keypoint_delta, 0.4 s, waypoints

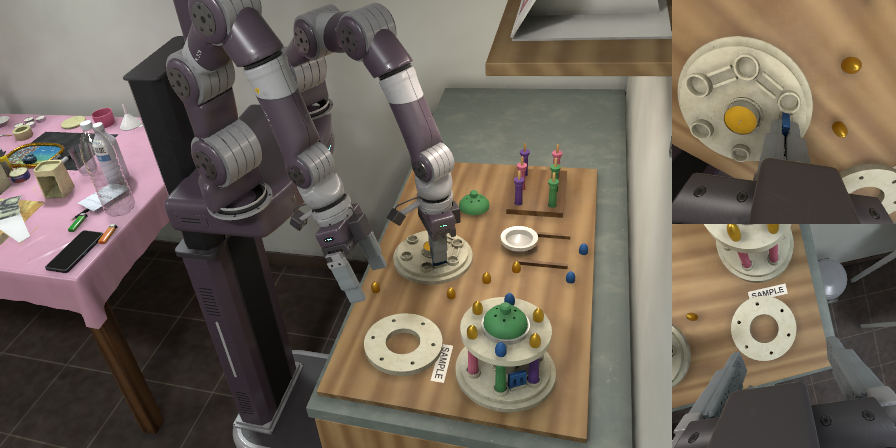R -54 747 865, 30 92 -26, -38 -13 -92, 94. L 89 881 1072, 0 100 0, 20 0 -98, 7. Base. Camera 944, -8 58 81, 99 14 0

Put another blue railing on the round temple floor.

R500500500 L500497500503501483496501516 B500500500
